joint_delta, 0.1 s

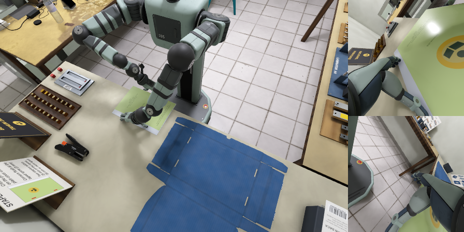R joints 85 35 71 126 39 7 -108, 297 -15 786, 0 -2 -100, -17 98 -2, 81, tips 10 -31 89, 18 110 90, 3 111 91, -12 111 88. L joints 110 -2 15 80 -25 -22 -70, 513 -6 797, 1 -1 -100, -5 100 -1, 81, tips 13 31 89, 18 -110 90, 3 -111 90, -11 -111 88. Torso joints 687. Base. Camera 752 417 1606, -39 -28 -87, -48 87 -6

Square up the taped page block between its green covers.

R535540506539514475517500t502500499i501499501m500500500r501500500 L493499499498500500497500t500499502i500500501m502501501r500500500 B500500500
